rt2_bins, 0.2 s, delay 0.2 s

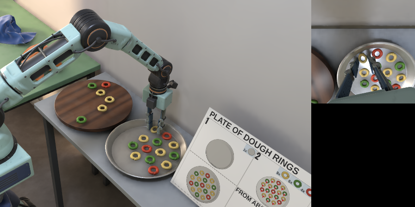R 616 -95 34, -1 -1 -100, 24 -97 1, 33. Base. Camera -238 -874 1110, 57 52 -64, 71 -70 6

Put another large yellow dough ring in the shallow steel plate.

0 128 128 127 128 128 128 176 128 128 128
